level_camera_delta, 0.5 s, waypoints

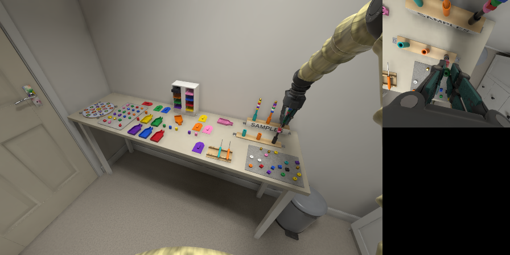R 508 468 670, 0 100 1, 93 0 -38, 14. Camera 1456, 0 62 79, 100 0 0

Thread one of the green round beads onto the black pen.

R500537500500500500486
